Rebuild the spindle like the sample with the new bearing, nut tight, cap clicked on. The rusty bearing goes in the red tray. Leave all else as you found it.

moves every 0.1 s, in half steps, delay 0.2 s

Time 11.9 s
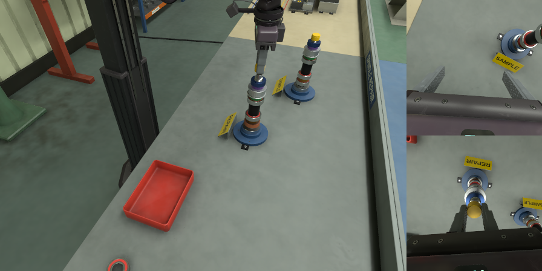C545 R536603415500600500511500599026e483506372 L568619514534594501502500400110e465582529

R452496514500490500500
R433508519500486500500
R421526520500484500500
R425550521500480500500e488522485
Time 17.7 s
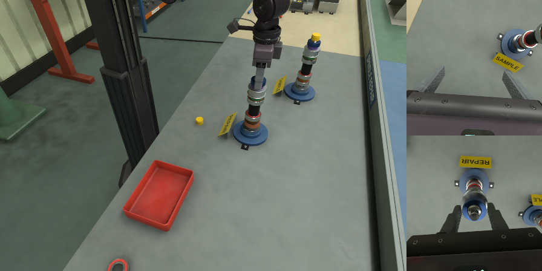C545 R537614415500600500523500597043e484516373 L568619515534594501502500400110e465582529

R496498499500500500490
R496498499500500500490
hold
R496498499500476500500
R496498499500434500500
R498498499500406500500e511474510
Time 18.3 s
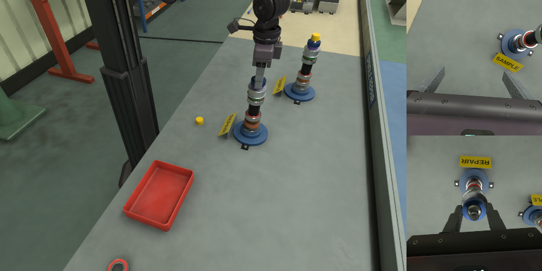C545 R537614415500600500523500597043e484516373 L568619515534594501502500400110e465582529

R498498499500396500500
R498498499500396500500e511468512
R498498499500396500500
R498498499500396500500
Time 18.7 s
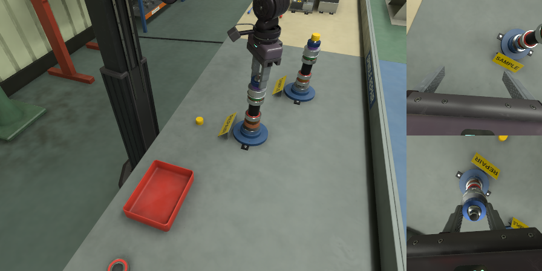C545 R537614415500600500462500592042e485511375 L568619515534594501502500400110e465583529

R498498499500398500500e510470516
R498498499500398500500
R498498499500396500500
R498498499500396500500e509468520
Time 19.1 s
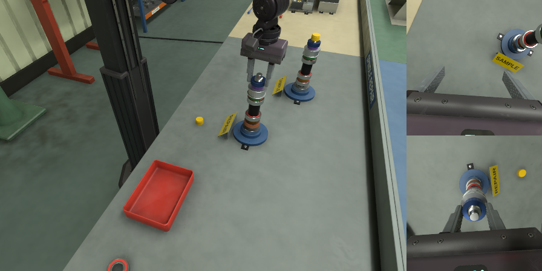C545 R537614416500600500412500547042e487504377 L568619515534594501502500400110e465583529

R498498499500398500500e508480516
R498498499500398500500e503498505
R498498499500396500500e500498500
R498498499500396500500e500500500
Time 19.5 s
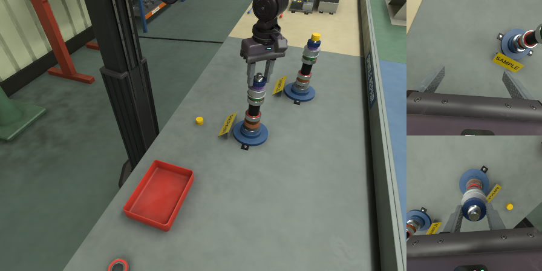C545 R537614416500600500408500461042e489498381 L568619515534594501502500400110e466583529

R498498499500396500500e500500500
R498498499500398500500e500500500
R498498499500398500500e500504498
R498498499500396500500e503504503
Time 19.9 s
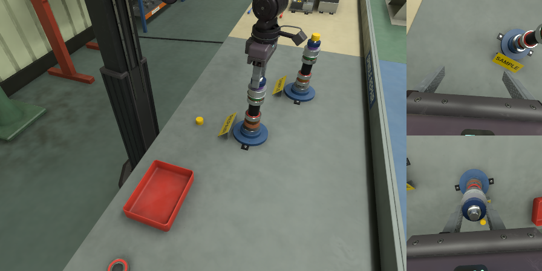C545 R537614416500600500464500407042e489498381 L568619515534594501502500400110e466583529

R498498499500396500500e503498505
R498498499500396500500e503502503
R498498499500398500500e503504503
R498498499500396500500e503506503
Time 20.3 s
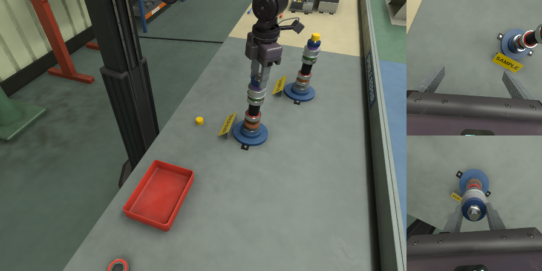C545 R537614415500600500541500409042e489498381 L568619515534594501502500400110e466583529

R498498499500396500500e503506503
R498498499500398500500e503502503
R498498500500398500500e503498505
R498498500500396500512
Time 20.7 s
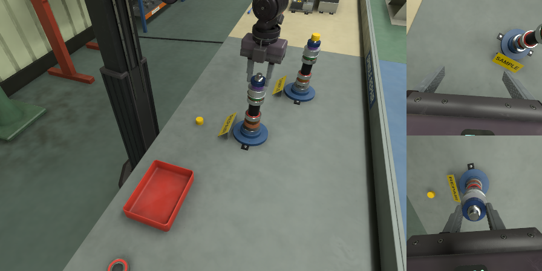C545 R537614415500600500594500465042e488498380 L568619515534594501502500400110e466583529

R498498500500396500500
R498498499500420500500
R498498499500462500500
hold
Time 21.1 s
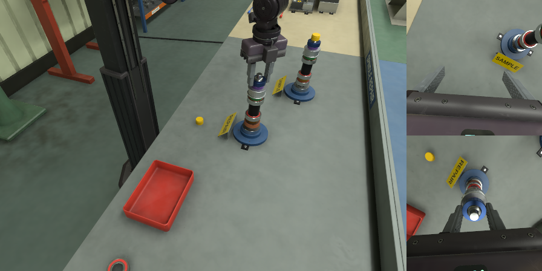C545 R537614415500600500591500541042e489495383 L568619514534594501502500400110e466583529

hold
hold
hold
hold
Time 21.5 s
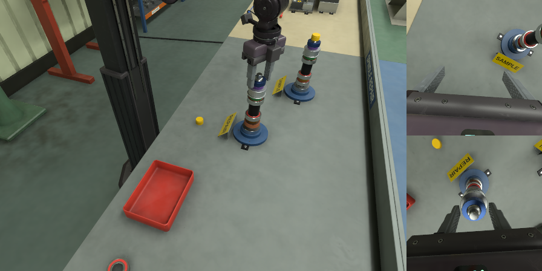C545 R537614415500600500583500556054e490493384 L568619515534594501502500400110e466583529

hold
R498500500500546500500
R498500500500590500500
R496500499500606500500
R496498499500608500500
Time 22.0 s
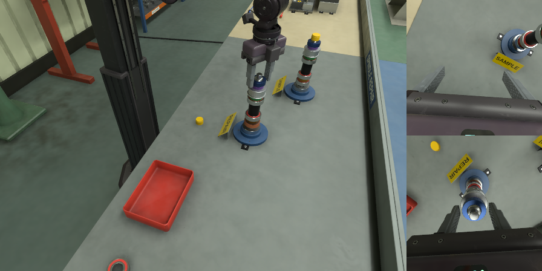C545 R537614415500600500590500543054e490495383 L568619515534594501502500400110e466583529

R498498499500606500500
R498498499498606500500
R496500501498608500500
R498500500500608500500
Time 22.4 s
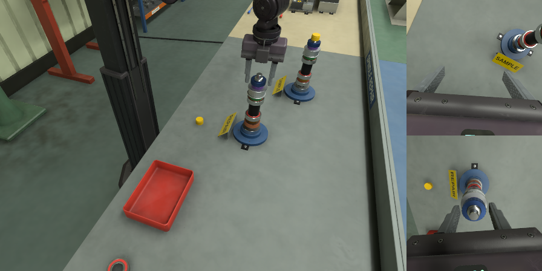C545 R537614415500600500593500464054e487502378 L568619514534594501502500400110e466583529

R498498500500606498500
R498498500500606498500
R496500501500606500500
R496500501500608500500e495524497
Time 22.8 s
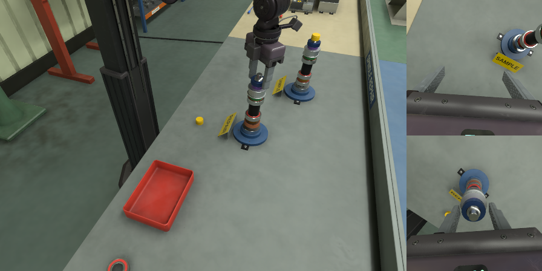C545 R537614415500600500547500411054e485509375 L568619515534594501502500400110e466583529

R498498500500608500500
R498498499500606500500
R498500500500606500500
R498498500500608500500e500508502
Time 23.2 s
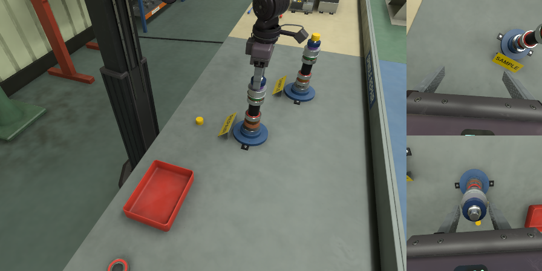C545 R537614415500600500457500410054e484515373 L568619515534594501502500400110e465582529

R498498499500608500500
R498498500498606500500e505496505
R496500501498606500500e505498505
R498498500500608498500e502496501
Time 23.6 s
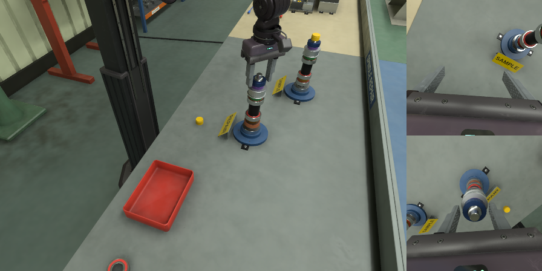C545 R537614415500600500405500470054e483519373 L568619514534594501502500400110e465582529

R496498501500608500500
R498498499500606500500e503500503
R496500499500606500500e500498500
R498498500500608500500e500494500
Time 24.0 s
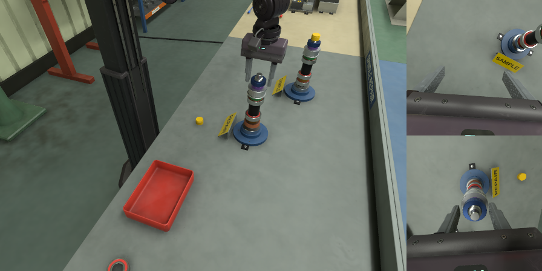C545 R537614415500600500408500540054e483519373 L568619515534594501502500400110e465583529

R496500501500608500500e503502503
R498498500500606500460e503500503
R496500499500606500460e498504499
R498498499500600500460
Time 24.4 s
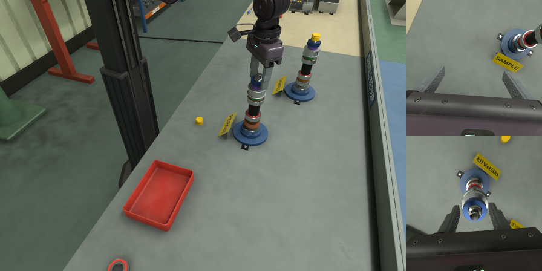C545 R537614415500600500477500597054e483518373 L568619515534594501502500400110e466583529

R498498500500562500500
R498498500500522500460
R496500499500504500490
R496500501500500500490
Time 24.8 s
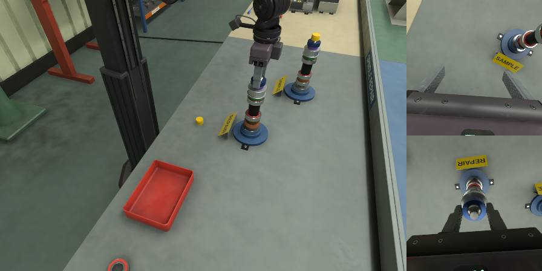C545 R537614415500600500542500591043e483521373 L568619514534594501502500400110e466583529

R496500501500500500490
hold
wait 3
R496500501500454500500
R496500501500408500500e507474504
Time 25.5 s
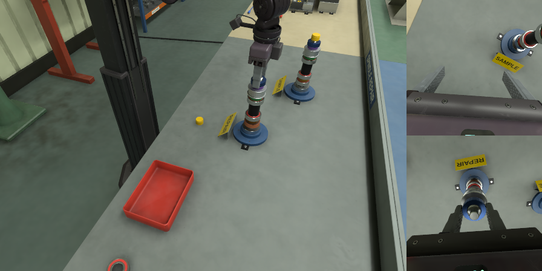C545 R537614415500600500544500590043e482521373 L568619514534594501502500400110e466583529

R496500499500394500500
R496500499500394500500
R496500499500392500500e508472508
R496500499500392500500
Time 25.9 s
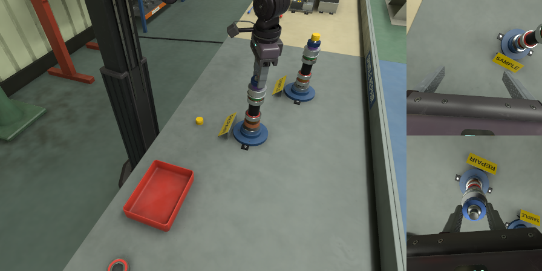C545 R537614415500600500481500598043e484517373 L568619515534594501502500400110e466583529

R498500499500394500500
R498500499500394500500e510470508
R497500497500392500500
R497500497500392500500
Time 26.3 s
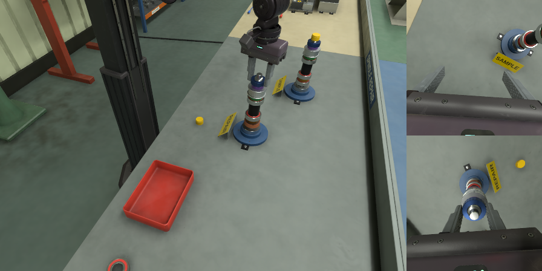C545 R537613416500600500415500553043e485511375 L568619515534594501502500400110e465582528

R497500497500394500500e510468516
R497500497500394500500
R497500497500394500500
R499500496500394500500
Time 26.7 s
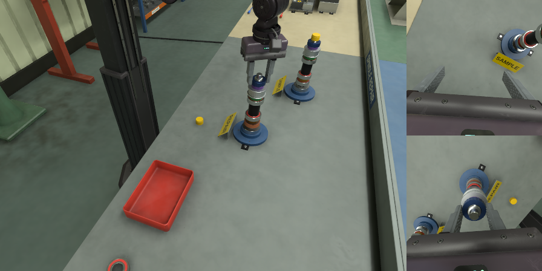C545 R537613416500600500403500474043e487504377 L568619515534594501502500400110e466583529

R499500496500394500500e505484511
R500500498500394498500e504496507
R500500498500392498500e503500505
R500500498500392498500e503504503
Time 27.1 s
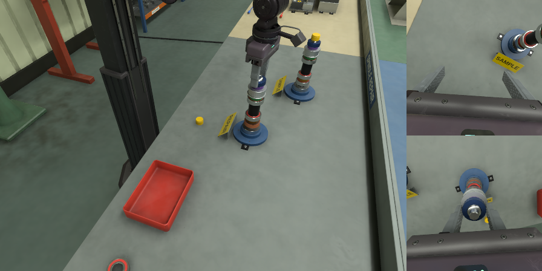C545 R537613416499600500444500417043e489498380 L568619515534594501502500400110e466583529

R500500498500394498500e500500500
R500500498500394500500e500498500
R500500498500392500500e503502503
R500500500500392500500e499508496
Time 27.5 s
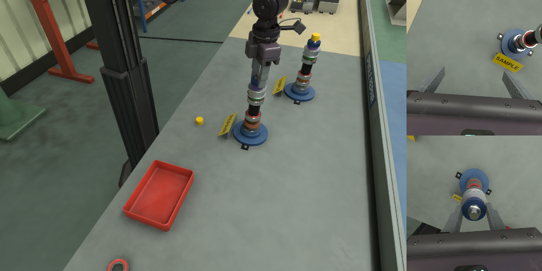C545 R537613415500600500532500405043e489498381 L568619515534594501502500400110e466583529

R500500500502394500500
R500500500502394500500e503500505
R498500500500392500500e499508496
R498500500500392500511
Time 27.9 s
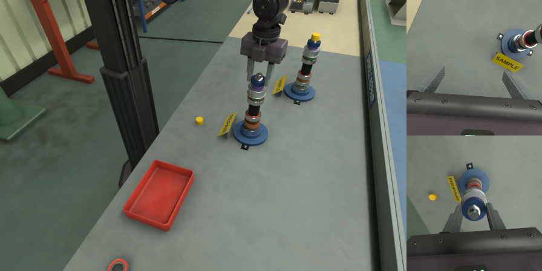C545 R537613415500600500591500459043e489497381 L568619514534594501502500400110e466583529

R498500500500394500500
R498500500500402500500
R498500500500438500500
R498498500500478500500
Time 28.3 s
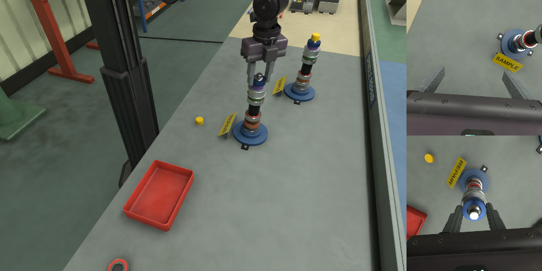C545 R537613415500600500593500537046e489495382 L568619515534594501502500400110e466583529

hold
hold
hold
hold
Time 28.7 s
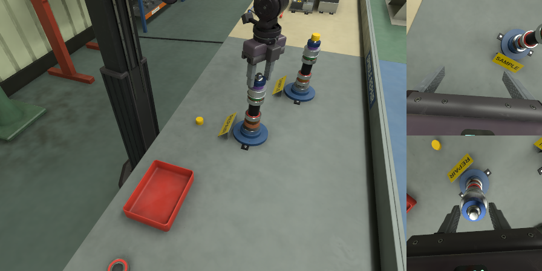C545 R537613415500600500584500554054e490493385 L568619515534594501502500400110e466583529

hold
R498498499500546500500
R498498499500592500500
R498500499500606498500
R496500499500606498500
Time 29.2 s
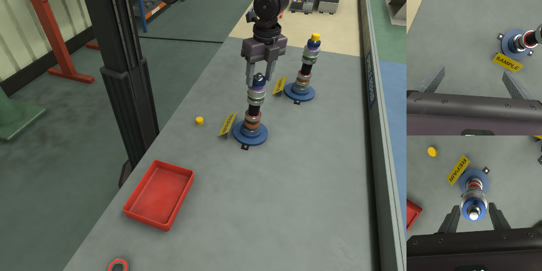C545 R537613415500600500595500532054e490494384 L568619515534594501502500400110e466583529

R496498499500606500500
R498498500500606500500
R499500502500606500500
R498500500500606500500
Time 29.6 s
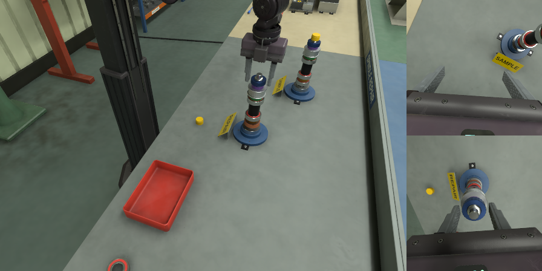C545 R537613415500600500588500453054e487501378 L568619514534594501502500400110e466583529

R498498499500606500500
R498498499500606500500
R496500501500606500500
R496500501500606500500e497522497
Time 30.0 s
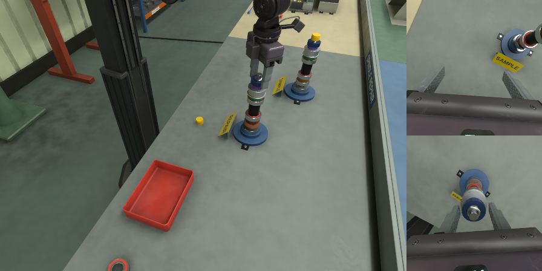C545 R537613415500600500526500403054e486509375 L568619515534594501502500400110e466583529

R498498499498606500500
R498498500498606499500
R496500501500606500500
R496500501500608500500e498518500
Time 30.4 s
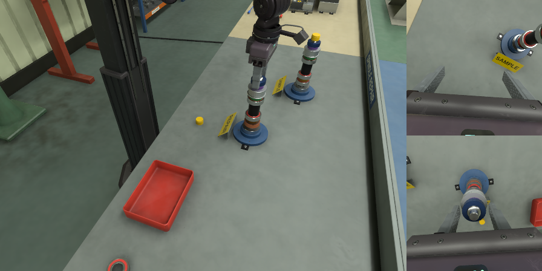C545 R537613415500600500448500415054e484514373 L568619515534594501502500400110e466583529

R498498499500608500500e503504503
R498498500500606500500e500498500
R498500500500606500500e503502503
R496498501500606500500e505498505
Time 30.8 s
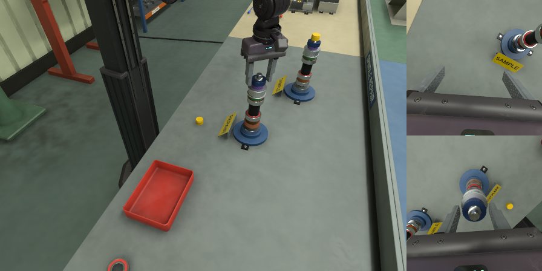C545 R537613415500600500402500481054e483518373 L568619514534594501502500400110e465583529

R496498501500606500500e500500500
R498500499500606500500e500500500
R498498499500606500500e503504503
R498498500500608500500e503498503
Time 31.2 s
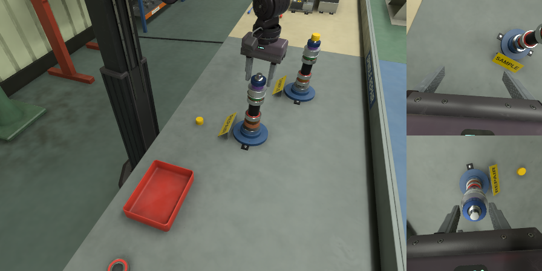C545 R537613415500600500418500558054e483518373 L568619515534594501502500400110e466583529

R496500501500608500500e505500505
R496498501500606500460e500502500
R496498501500606500460
R498498499500600500460
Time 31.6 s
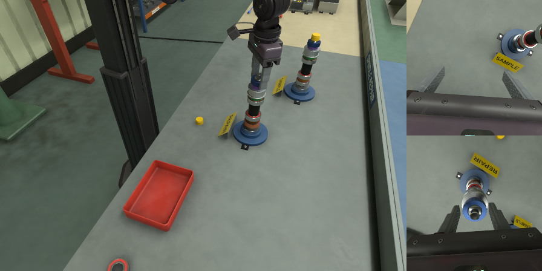C545 R537613415500600500487500599054e483518373 L568619514534594501502500400110e466583529

R498500499500562500500
R498500500500520500500
R498498499500502500460
R498498499500500500490
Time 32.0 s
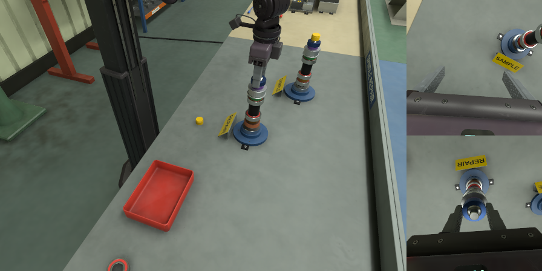C545 R537613415500600500543500590043e482522372 L568619515534594501502500400110e466583530

R498498499500500498490
R498498499500500498490
hold
hold
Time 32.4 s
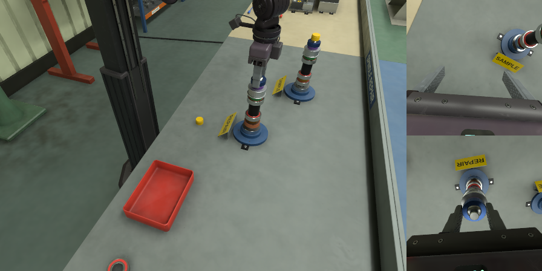C545 R537613415500600500543500590043e482522372 L568619515534594501502500400110e466583530

R498498499500454500500e507482504
R498498499500410500500
R498498499500394500500
R498498499500392500500e513472509
R498498499500392500500
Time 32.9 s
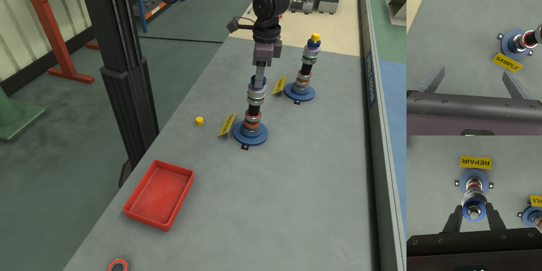C545 R537613415500600500512500599043e483519372 L568619515534594501502500400110e466583529

R498498499500394500500
R498498499500394500500
R498498499500392500500e511466512
R498498499500392500500
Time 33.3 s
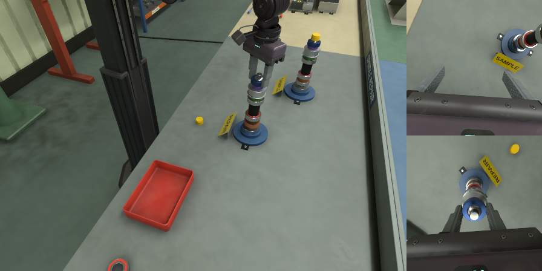C545 R537613415500600500435500576043e484513374 L568619515534594501502500400110e466583529

R498498499500394500500
R498498499500394500500
R498498499500394500500e511468518
R498498499500394500500
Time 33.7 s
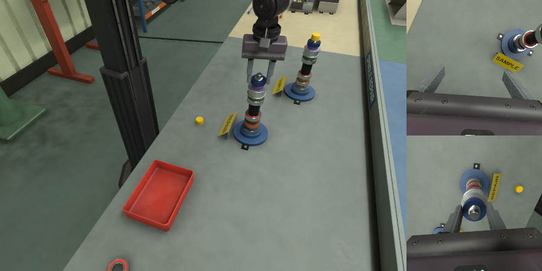C545 R537613416500600500400500505043e486506376 L568619515534594501502500400110e466583529

R498498499500394500500
R498498499500394500500
R498498499500392500500e505482511
R498498499500392500500e503498505
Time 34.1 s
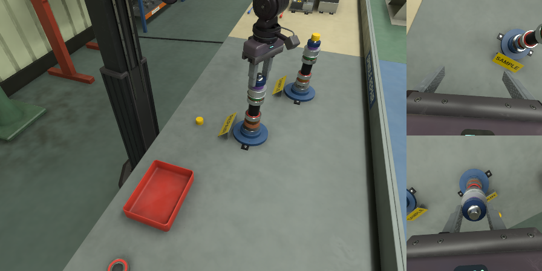C545 R537613416500600500428500431043e488500379 L568619515534594501502500400110e466583530

R498498499500394500500e499508496
R498498499500394500500
R498498499500394500500e503498505
R498498499500394500500e499508496
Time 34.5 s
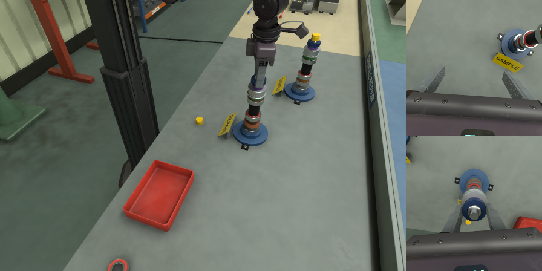C545 R537613415500600500502500400043e488498380 L568619515534594501502500400110e466583529

R498498499500394500500e500504498
R498498499500392500500e500500500
R498498499500392500500e500500500
R498498499500394500500e503500505
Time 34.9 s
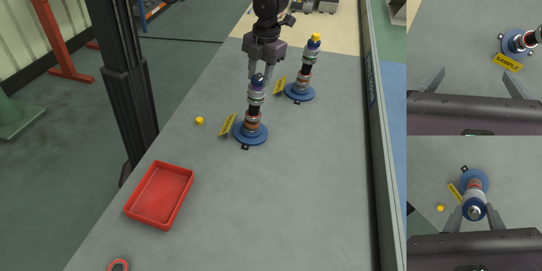C545 R537613415500600500574500432043e489498380 L568619515534594501502500400110e466583529

R498498499500394500511e503498505
R498498499500392500500
R498498499500400500500
R498498499500438500500
